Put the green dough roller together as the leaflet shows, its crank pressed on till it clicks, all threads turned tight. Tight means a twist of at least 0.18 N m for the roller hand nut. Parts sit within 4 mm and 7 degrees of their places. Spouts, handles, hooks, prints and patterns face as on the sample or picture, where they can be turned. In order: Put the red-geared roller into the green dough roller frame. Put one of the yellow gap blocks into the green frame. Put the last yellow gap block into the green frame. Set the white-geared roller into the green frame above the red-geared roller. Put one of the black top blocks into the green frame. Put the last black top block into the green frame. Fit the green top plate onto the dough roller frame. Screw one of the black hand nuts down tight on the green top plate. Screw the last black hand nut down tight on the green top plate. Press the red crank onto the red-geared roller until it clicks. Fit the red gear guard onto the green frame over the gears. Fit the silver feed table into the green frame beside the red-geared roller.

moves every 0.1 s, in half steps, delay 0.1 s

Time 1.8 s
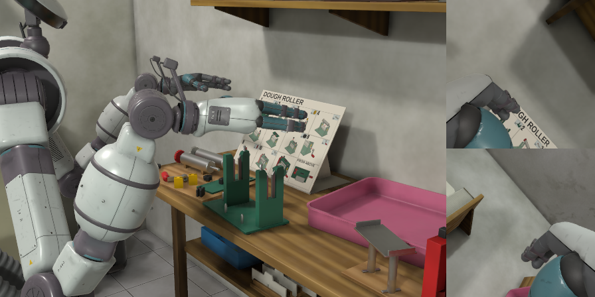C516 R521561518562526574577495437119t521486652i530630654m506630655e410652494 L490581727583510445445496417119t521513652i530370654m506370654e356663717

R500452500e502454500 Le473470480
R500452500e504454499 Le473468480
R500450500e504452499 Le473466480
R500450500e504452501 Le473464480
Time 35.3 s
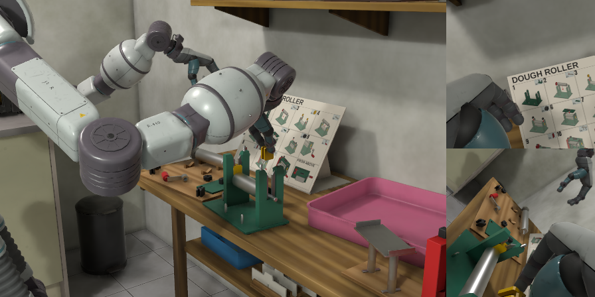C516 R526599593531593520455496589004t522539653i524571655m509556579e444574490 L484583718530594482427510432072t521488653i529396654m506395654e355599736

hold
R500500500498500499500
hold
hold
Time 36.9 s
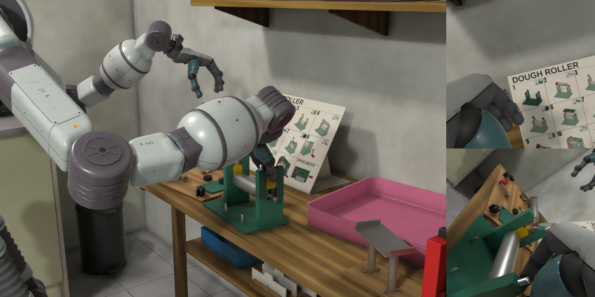C516 R527620591532593519459496591004t522539653i524571655m509556579e439580489 L484583718530594482428510432072t521488653i529396654m506395654e355599736

R501516498
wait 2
Rt502509498i501491498
R501498498t501503499i501497499
R500496500t500499500i500500499
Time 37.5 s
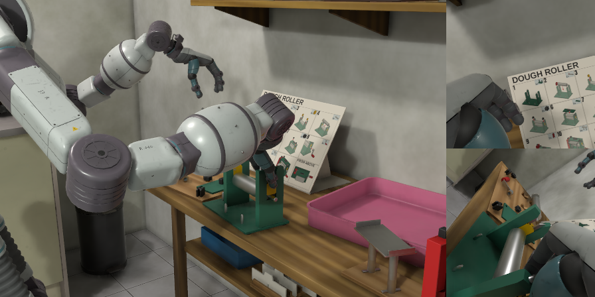C516 R527623591532593518460496591004t522539653i524572655m509556579e438582490 L484583718530594482428510432072t521488653i529396654m506395654e355599736

R500496500i500500499
Rt500499500i500501500
Rt500499500
Rt500497500i499502500
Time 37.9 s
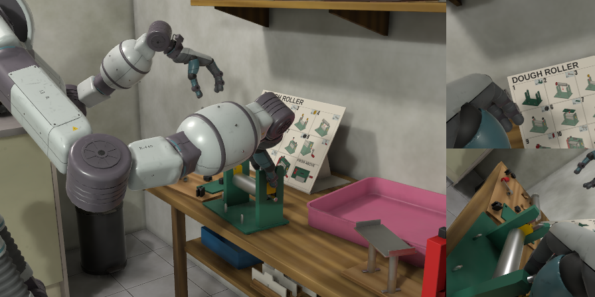C516 R527622591532593518460496591007t521537653i524574655m509556579e438582490 L484583718530594482428510432072t521488653i529396654m506395654e355599736

Rt500493500i498508499m500499503
Rt500494500i498510499m500497505
Rt500497500i499507500m500499509
R498496499m500500505 L500504500
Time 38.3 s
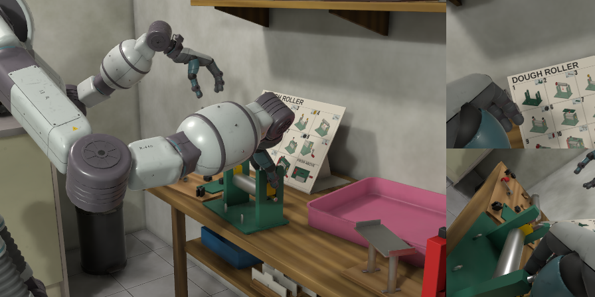C516 R527622591532593518460496591016t521531653i523583654m509553584e438582489 L484583718530594482428510432072t521488653i529396654m506395654e355599736

R498476499t500497500i499503500m500500504 L497522503501498498500
R501452498t500494500i499506500m500500503 L491544507
R502430501499502502500t500493500i499507500 L485570512501498496500
R501424503501508504500t500496500m500500503 L482588515504498495500
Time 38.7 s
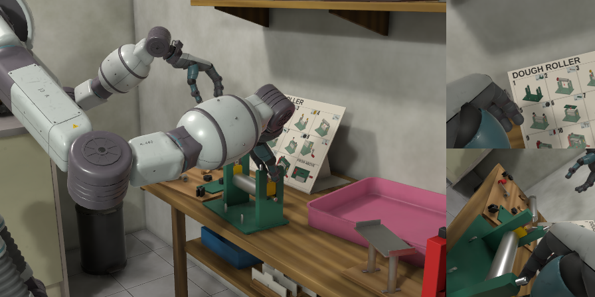C516 R527616590532593518460496592022t521528653i522587655m509554589e439580489 L483589719531593482428511431072t521488653i529396654m506395654e352601736

R503440503501518509500m500500503e513474492 L480600514e429528490
R506464502500528513500 L480600514504498495500e431524491
R509478503499532515500m500501502 L480598516504498495500
R509484503498534516500 L480600514504498495500
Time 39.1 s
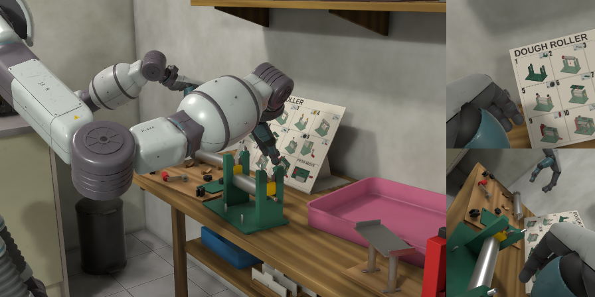C516 R528604591528595513475494597026t521525653i522591655m509554592e441575487 L479610722534593485430515430072t521488653i529396654m506395654e338606734

R509482503498534516500 L482596515504498495500
R508480503499534515500 L482594515504498495500
R508482503501534515500 L485576512
R508480503501534515500 L488552509503498499500
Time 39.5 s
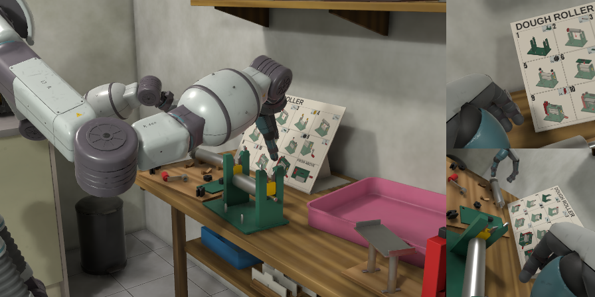C516 R529601591518598506503493600027t521525653i522591655m509554593e443573488 L475631726537592488431518430072t521488653i529396654m506395654e324613728

R509482503498534516500 L495524502
R510484501498534516500
R510482501501534515500 L500502500
R508482501502534513500
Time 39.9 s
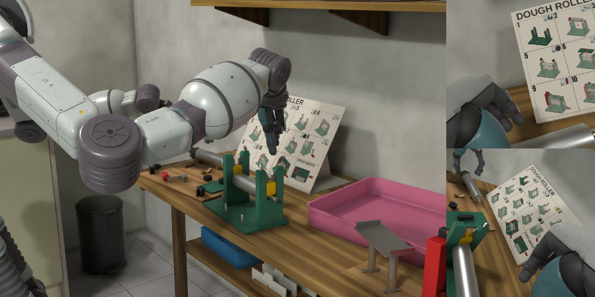C516 R531597592509600503526495596027t521525653i522591655m509554593e444572489 L475634726537592489432519430072t521488653i529396654m506395654e323614727

R508482501504532514500
R508482501506532513500 L500500500
R508482501509534512500
R506482500509534512500
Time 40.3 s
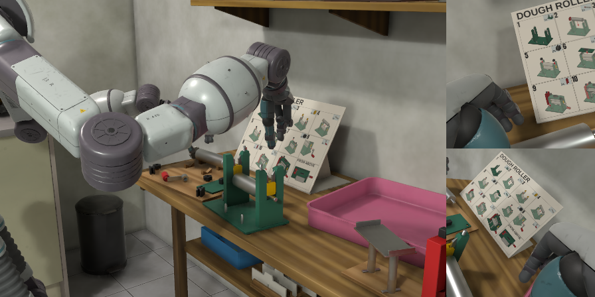C516 R532593592500600505549496587027t521525653i522591655m509554593e445571489 L475634726537592489432519430072t521488653i529396654m506395654e323613727

R507482498511534512500
R507484498511534512500
R507484498511534512500
R507482498509534512500
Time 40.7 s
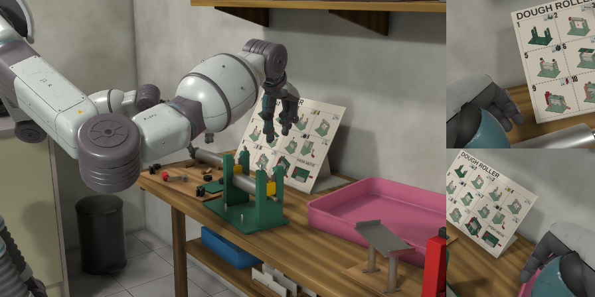C516 R533590592493599514569495572027t521525653i522591655m509554593e444572488 L475634726537592489432519430072t521488653i529396654m506395654e323613727

R507482498511534510500
R506484500511534510500
R507484498511534512500
R506484500509532512500
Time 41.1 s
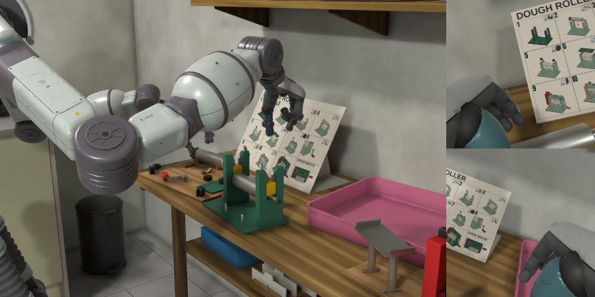C516 R535586592490597524585496552027t521525653i522591655m509554593e443572487 L475634726537592489432519430072t521488653i529396654m506395654e323613727

R506488500507526509500
R504492499504518506500
R503494499503510503500
hold
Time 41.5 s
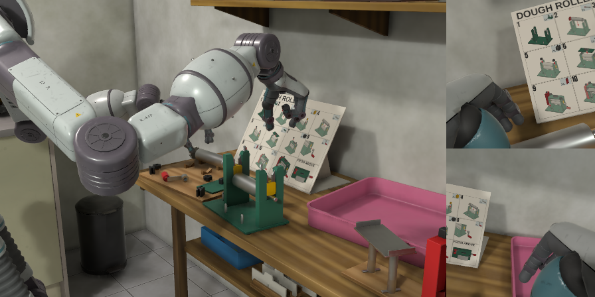C516 R536583592489595530593499537027t521525653i522591655m509554593e443573488 L475634726537592489432519430072t521488653i529396654m506395654e323613727

hold
hold
L519518494t500494500i500504500m500503500e514502496
L537534490501502498500t500493500i500506500m500505500e528508486
L544544488
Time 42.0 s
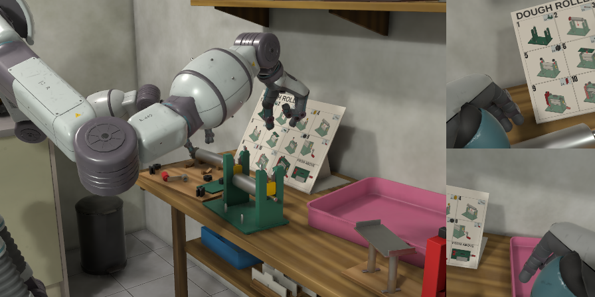C516 R536583592489595531593499536027t521525653i522591655m509554593e443573488 L477637725537592489431519430068t521486653i529398654m506396654e326614726

L538546488t500495500i500505500m500505500
L529544491498500499500i501505500m500505500
L520538492t500497500
L510522497t500497500i500504500m500505500
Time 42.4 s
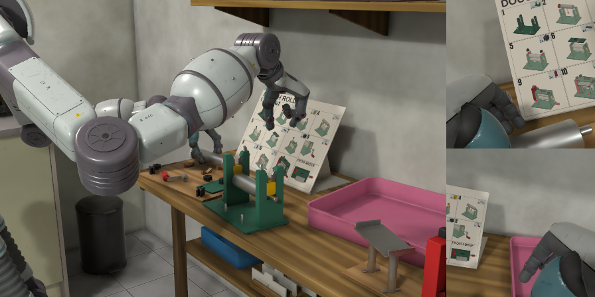C516 R536583592489595530593499536027t521525653i522591655m509554593e443573488 L484645723537592488431519430057t521480653i530404654m506402654e330617722

Lt500497500i500504500m500504500
Lt500497500i500504500m500504500
Lt500497500i500504500m500504500
Lt500497500i500504500m500504500
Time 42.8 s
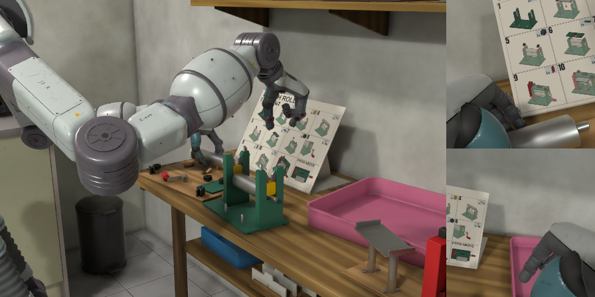C516 R536583592489595531593499536027t521525653i522591655m509554593e443573488 L486648723538592488431519430049t521477653i530409654m506407654e331617720

Lt500497500i500504500m500504500
Lt500497500i500504500m500504500
Lt500497500i500504500m500504500
Lt500501500i500499500m500504500
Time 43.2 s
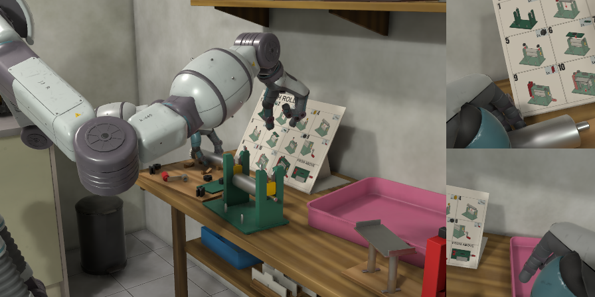C516 R536583592489595531593499536027t521525653i522591655m509554593e443573488 L486647723538592488431519430041t521474653i530413654m506412654e331617720

Lm500504500
Lt501488498i500508498m500503499
Lt502475494i499517496m500507497
Lt503465490i499523494m500510496
Lm501511496
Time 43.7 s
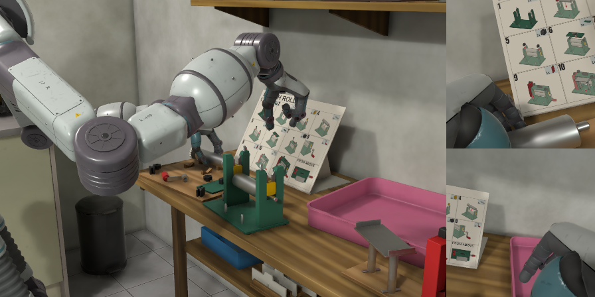C516 R536583592489595530593499536027t521525653i522591655m509554593e443573488 L486648723538592488431519430036t521471652i530414654m506415654e331618720

Li500523493m501511496
hold
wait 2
L501476498
L501450492
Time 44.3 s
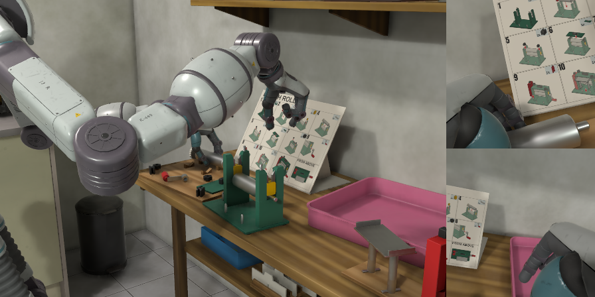C516 R536583592489595531593499536027t521525653i522591655m509554593e443573488 L485648723538592488431519430035t521471653i530415654m506415654e331618720

L506430466503502499500e514494507
L507428437503504497500e520500496
L511434415504506495500e525510483
L511438408505506493500e528514474
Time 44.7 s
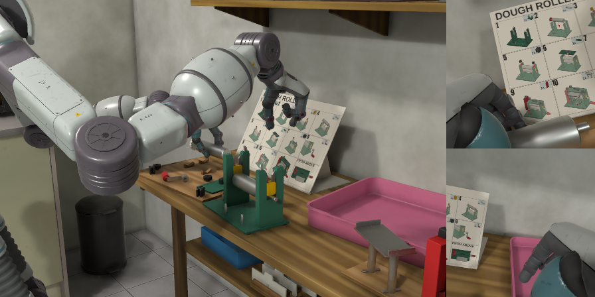C516 R536583592489595530593499536027t521525653i522591655m509554593e443573488 L486636717539591488430521431035t521471653i530415654m506415654e334617721

L512442405505506493500e530514468
L513440403504506495500e535514466
L512442405504506495500e540512465
L510448404504506495500e540514463
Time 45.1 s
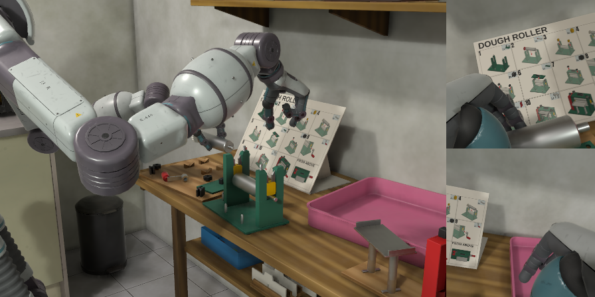C516 R536583592489595531593499536027t521525653i522591655m509554593e443573488 L489624697543590490429526435035t521471653i530415654m506415654e340620714

L511450402504506495500e542514459
L512450400504506495500e546512454
L510452398504506495500e546510453
L510454398504506495500t505467490m500511497e548508449
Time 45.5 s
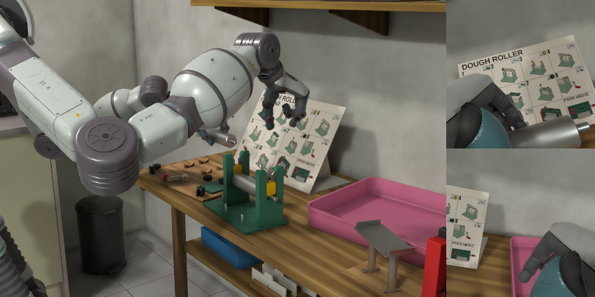C516 R536583592489595530593499536027t521525653i522591655m509554593e443573488 L492613677546588491427531439035t521471653i530415654m506415654e349623705

L510458398503504497500e548508447
L510458398501504496500e550506443
L513460396501504496500e556494467
L516464400502506494500e565478491
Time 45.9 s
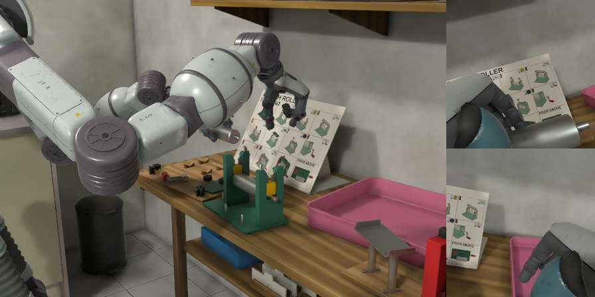C516 R536583592489595530593499536027t521525653i522591655m509554593e443573488 L494605656548587492427535442035t522471653i530415654m506416654e359624694

L525472405502506494500e576466507
L532486407501504496500e570472488
L542498411501504496500e561484460
L551504410501506496500e550490443
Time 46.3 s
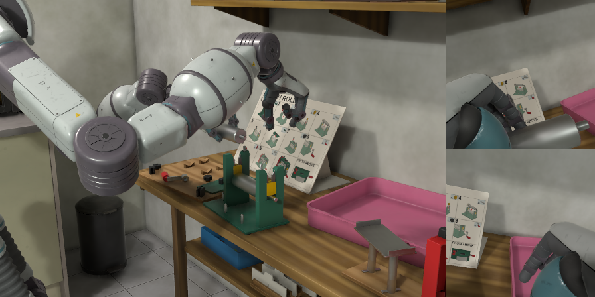C516 R536583592489595530593500536027t521525653i522591655m509554593e443573488 L499600635551586492426539445035t522471653i530415654m506416654e373619692

L558516414504506495500e546492442
L560518419502504494500e543490443
L550518437501504496500
L536510458501504496500
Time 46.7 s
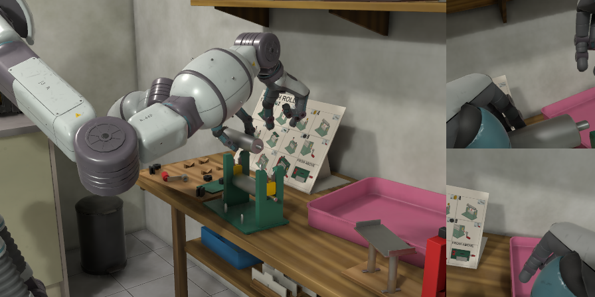C516 R536583592489595530593499536027t521525653i522591655m509554593e443573488 L512603615554584492426542448035t522471653i530415654m506416654e385617677

L518504479
hold
hold
hold
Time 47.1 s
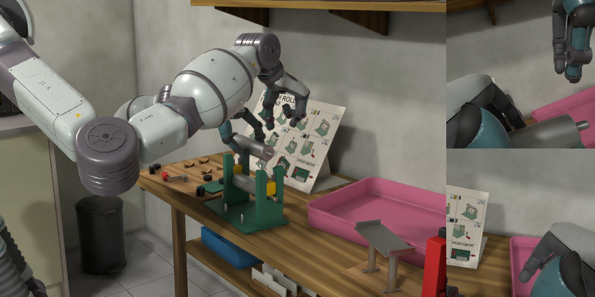C516 R536583592489595530593499536027t521525653i522591655m509554593e443573488 L516604611555583492426544449035t522471653i530415654m506416654e387616675

hold
hold
L500512500500502500500
L499526502501504503500
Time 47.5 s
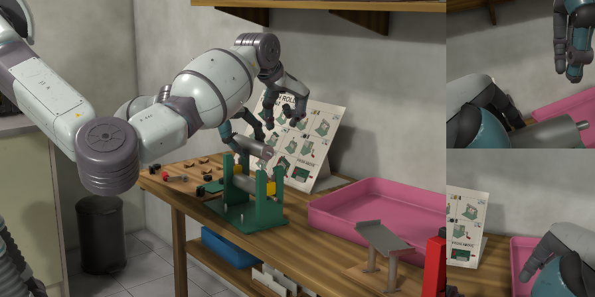C516 R536583592489595531593499536027t521525653i522591655m509554593e443573488 L516604611555583491426544449035t522471653i530415654m506416654e387616675

L499532502e492504512
L499526502
L498530499
R498500499 L496536499
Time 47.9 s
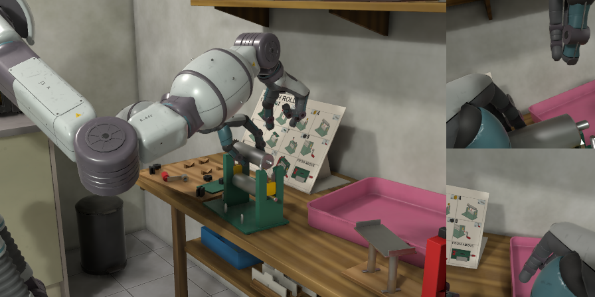C516 R536583592489595530593499536027t521525653i522591655m509554593e443573488 L516612611554584491424543451035t522471653i530415654m506416654e384618676

L498542499
L498544499t503467489e486508504
L498538499
L498526499
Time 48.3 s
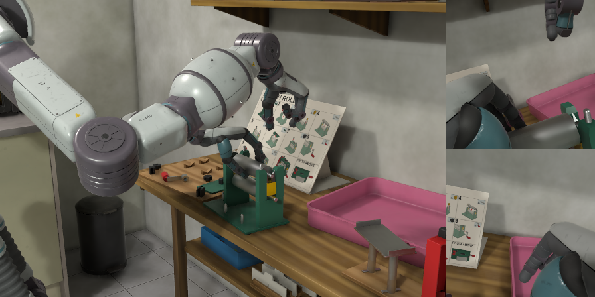C516 R536583592489595531593499536027t521525653i522591655m509554593e443573488 L516620611554584491424543451035t522471653i530415654m506416654e382619676

L498512499
hold
hold
Lt502468490
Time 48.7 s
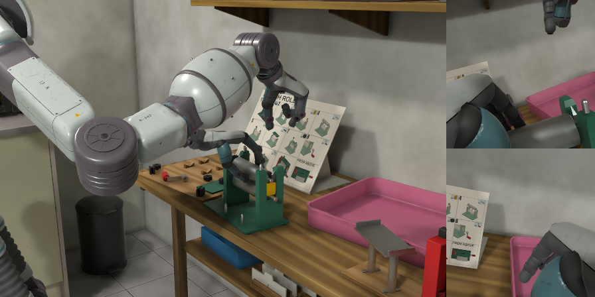C516 R535583592489595530593499536027t521525653i522591655m509554593e443573488 L516622611554584491424543451035t522470652i530414654m506415654e380620676

L500506500t501476494i500518495m500508497
Lt500492499i500506499m500503499
L499504502t500501500i500499500m500499500
L499502502
L500500500t500501500
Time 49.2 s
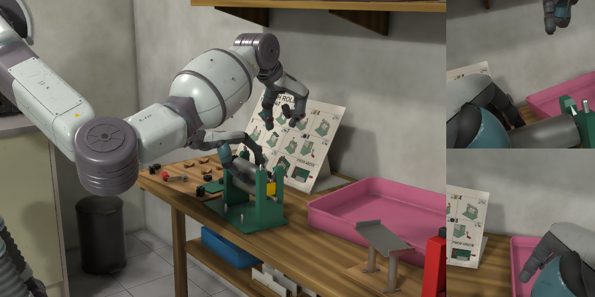C516 R536584592489595530593499536027t521525653i522591655m509554593e443573488 L516623611554584491424543451037t522471653i530412655m506414655e380620676

L500498500t500501500i499500500m500499500
Lt500503500i500498500m500497500
Lt500507500i500493500m500492500
Lt500510501i500489500m500490500
